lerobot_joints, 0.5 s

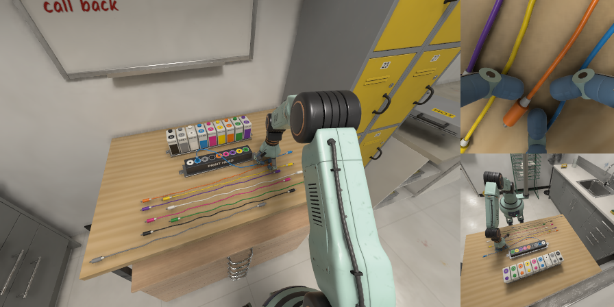R joints 17 42 83 3 48 -20, 541 -174 1, 0 0 -100, 100 1 0, 26, tips 0 -22 132, 18 10 132, -19 11 132. Torso joints 291. Base. Camera 49 184 647, 68 -23 -70, -32 -95 0
{"j1.pos": 17.5, "j2.pos": 42.4, "j3.pos": 83.1, "j4.pos": 3.0, "j5.pos": 48.3, "j6.pos": -19.8, "grip.pos": 19, "thumb_x.pos": 0.0, "thumb_y.pos": -21.5, "thumb_z.pos": 132.2, "index_x.pos": 17.9, "index_y.pos": 10.5, "index_z.pos": 132.1, "middle_x.pos": -18.7, "middle_y.pos": 10.6, "middle_z.pos": 132.3, "t1.pos": 291.3, "forward.pos": 0.0, "left.pos": 0.0, "turn_left.pos": 0.0}

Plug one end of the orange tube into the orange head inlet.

{"j1.pos": 17.5, "j2.pos": 43.0, "j3.pos": 82.4, "j4.pos": 2.3, "j5.pos": 48.4, "j6.pos": -12.1, "grip.pos": 14, "thumb_x.pos": 0.0, "thumb_y.pos": -15.6, "thumb_z.pos": 132.2, "index_x.pos": 14.0, "index_y.pos": 8.5, "index_z.pos": 132.1, "middle_x.pos": -13.7, "middle_y.pos": 8.5, "middle_z.pos": 132.3, "t1.pos": 291.3, "forward.pos": -0.1, "left.pos": 0.0, "turn_left.pos": 0.0}
